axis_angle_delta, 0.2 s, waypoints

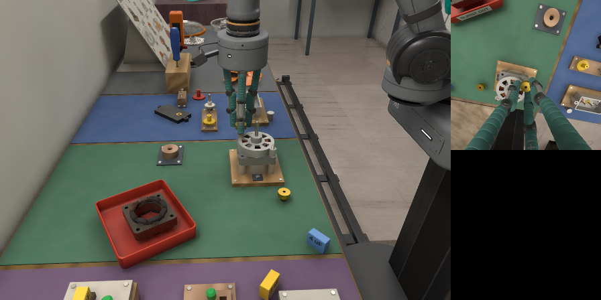R 508 -12 104, 0 0 -100, 83 -56 0, 23. Base. Camera 569 663 489, -3 -83 -56, -100 4 -1

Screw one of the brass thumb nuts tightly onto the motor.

position: 0.0 -0.1 -0.2; rotation: 0.00 -0.01 -1.00 28.5; gripper: 1.8
